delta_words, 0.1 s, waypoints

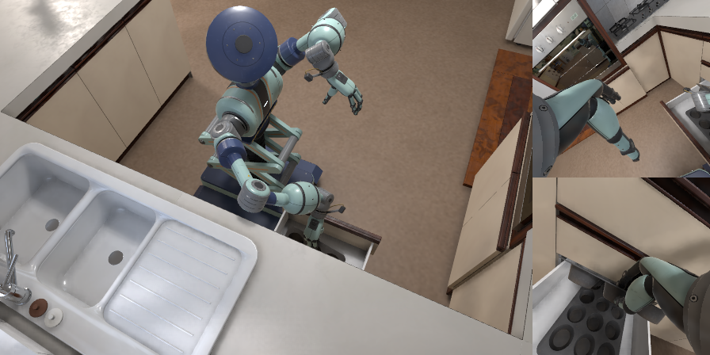R 107 1441 556, 4 99 -12, -50 -8 -86, 1, tips 15 38 123, 24 54 124, 7 55 124, -10 43 55. L 200 998 899, 0 100 0, -90 0 45, 96, tips 15 12 123, 21 -106 124, 4 -106 125, -13 -107 122. Camera 2034, -6 85 52, 100 7 0

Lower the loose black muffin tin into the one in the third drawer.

R up 3 tipnear 1 cw 1 tipleft 1 close 1t505522490i496487494m498481485r500500500 L right 0 tipaway 0
